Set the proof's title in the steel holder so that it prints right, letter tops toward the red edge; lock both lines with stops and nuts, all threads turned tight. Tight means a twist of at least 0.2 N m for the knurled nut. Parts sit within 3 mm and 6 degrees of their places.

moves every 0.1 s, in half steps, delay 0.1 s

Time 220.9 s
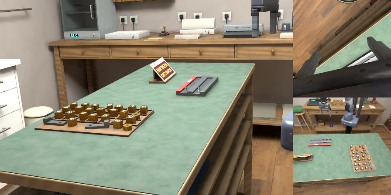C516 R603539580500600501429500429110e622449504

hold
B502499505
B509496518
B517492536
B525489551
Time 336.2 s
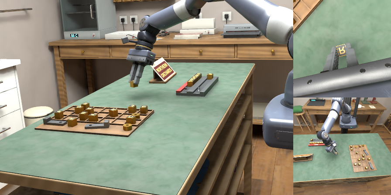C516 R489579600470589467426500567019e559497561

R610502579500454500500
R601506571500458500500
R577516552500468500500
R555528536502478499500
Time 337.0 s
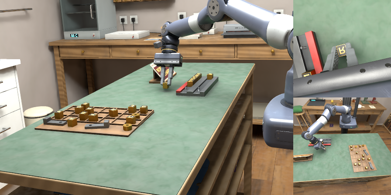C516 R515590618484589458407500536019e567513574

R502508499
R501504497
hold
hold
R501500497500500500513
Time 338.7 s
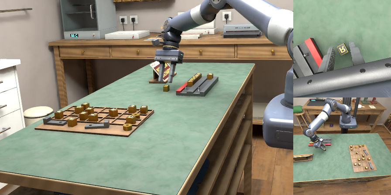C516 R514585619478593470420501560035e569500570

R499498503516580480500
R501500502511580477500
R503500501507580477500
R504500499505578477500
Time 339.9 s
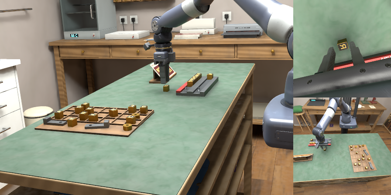C516 R514586619500600500536500593035e563492560

hold
hold
hold
R501498497
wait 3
R502504499
R503508501
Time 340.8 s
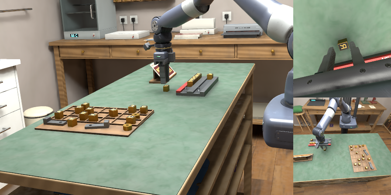C516 R514586619500600500536500593035e563492560

R503514501
R503518501
R504520499
R502516499
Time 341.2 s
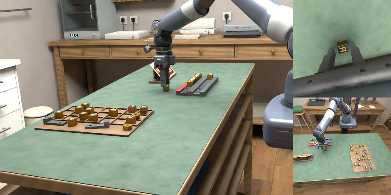C516 R514589619501600500536500593035e562493561

R502510499
hold
R501500497
hold
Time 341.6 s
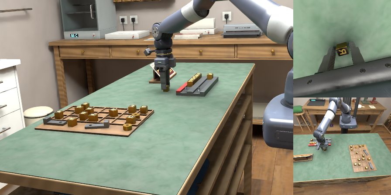C516 R514592619500600500536500593035e562495561

R502500499501500502465
hold
hold
hold
hold
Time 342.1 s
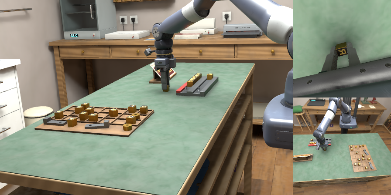C516 R514592619500600500536500593024e562494561

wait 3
R501482497
R501464497
R504444501500498500500
R510436503500492500500
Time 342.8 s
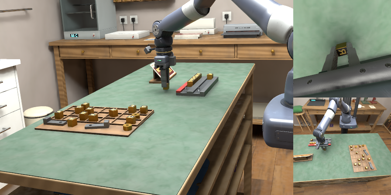C516 R514588619500600500536500593023e563492561

R527450512500474500500
R550474521500454500500
R571492528500438500500
R584498535500426500500
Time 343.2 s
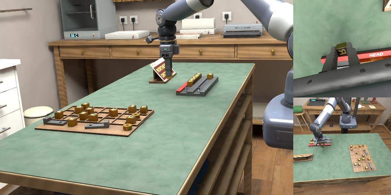C516 R520579622500600500517500598023e567487560

R587498538500420500500
R587498538499418498500
R589498537500416500500
R589498537500418500500
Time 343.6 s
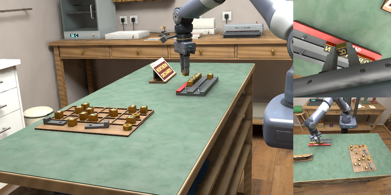C516 R538579630500600500461500592023e576484564

R582496535502424499500
R574498531502430499500
R559504524500444500500
R544508517500458500500
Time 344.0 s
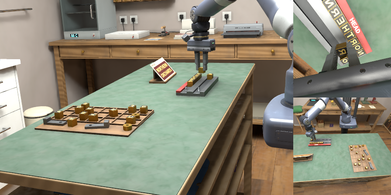C516 R556579638500600501417499556023e585483567

R524508509500476500500
R512504504500488500500
hold
hold
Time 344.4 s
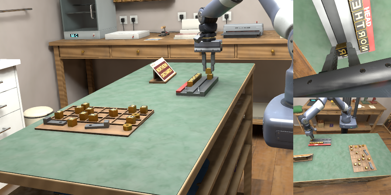C516 R563581641500600501407500537023e588484569

R501498497
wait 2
R500504500
R501510502500498500500
R503516501
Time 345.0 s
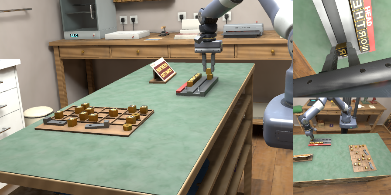C516 R563582641500600501407500536023e588485570

R502518499
R502518499
R500516500
R503512501
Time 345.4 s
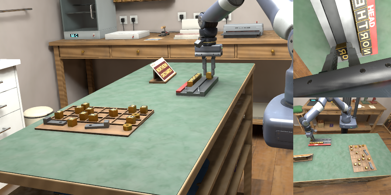C516 R563586642500600501407500535023e588487571

R503510501
R503506501
R500504500
hold
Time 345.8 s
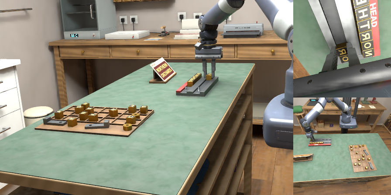C516 R563588642500600501407500536023e588489572

hold
hold
R502498499500500500510
hold
hold
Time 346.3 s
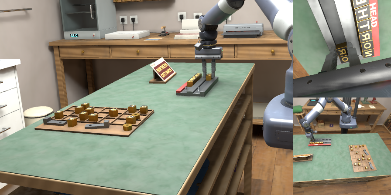C516 R563588642500600501407500535029e588489572

hold
R501492497
R501480497
R498468494
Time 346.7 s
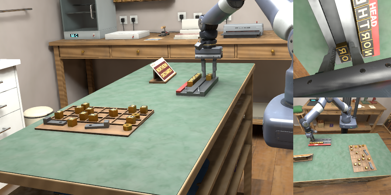C516 R563587642500600501407500536033e588488572

R494462487500500500503
R480470467
R461484437
R445496413500502500500
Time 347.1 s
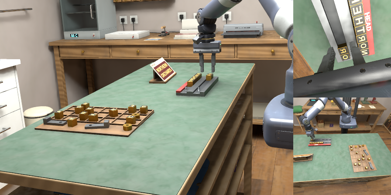C516 R560581637500600501407500536036e587484569

R434498396
R432498388
R432498388
R432498388500502500500
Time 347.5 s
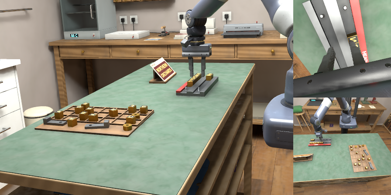C516 R546581615500600501407500536036e581474557

R430498389
R430498389
R432500390
R432500390498502501500
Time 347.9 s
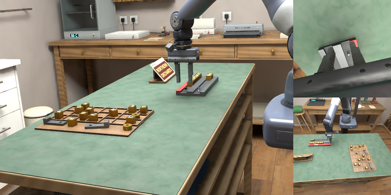C516 R530581591500600501407500537036e574468544

R431498391
R431498393
R430500389
R432498390500502500500
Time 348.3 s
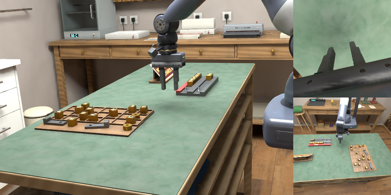C516 R515581566500600501408500538036e567466533

R430498389
R431500391
R432500390
R434500394498502501500
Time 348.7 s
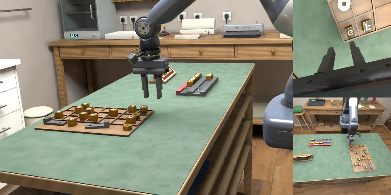C516 R497581539501600501408500539036e557468518

R439500403
R448504416
R461510437
R476514460
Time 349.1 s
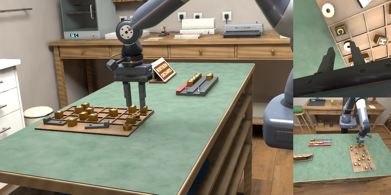C516 R486582522501600500408500540036e552471511

R489510481
R497506492
R499500498
hold
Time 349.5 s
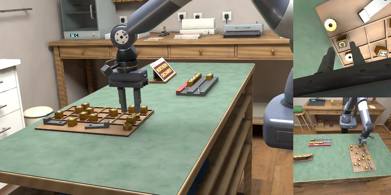C516 R484584518501600500408500540036e549473508

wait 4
R503498503
hold
hold
hold
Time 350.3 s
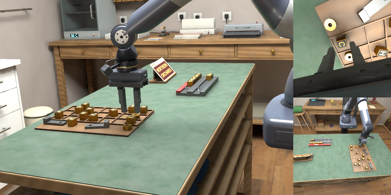C516 R484584518500600500408500540036e549473509

R502502499
R502508499
R502516499501502502500
R502520499
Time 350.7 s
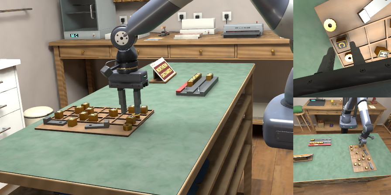C516 R484586518500600500408500540036e548474509

R503518501
R503516501
R503510501
R502504499
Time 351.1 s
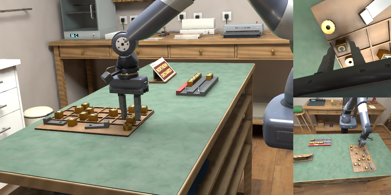C516 R484590518500600500409500541036e547475509

hold
R503500501
R503498501500500500464
hold
hold
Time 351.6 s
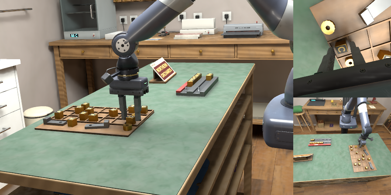C516 R484590518500600500409500541035e546476509

hold
hold
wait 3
R503484501
R503466501
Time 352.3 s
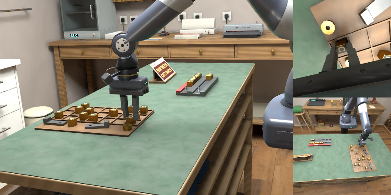C516 R484590518500600500409500541023e546476509

R506448504500498500500
R510442511500492500500
R524458534500474500500
R542482562500452500500
